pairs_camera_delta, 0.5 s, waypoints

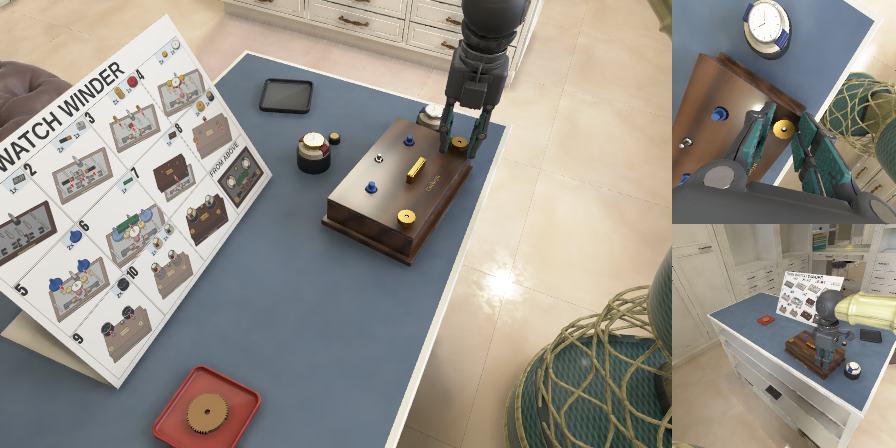R 205 -141 879, -3 66 75, 97 21 -15, 33. Base. Camera 653, 3 -65 -76

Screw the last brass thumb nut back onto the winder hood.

position x=+0 y=-1 z=-1 rotation rx=+0.8 ry=-20.3 rz=-23.7 | base forward=+0 left=+0 turn_left=+0.0
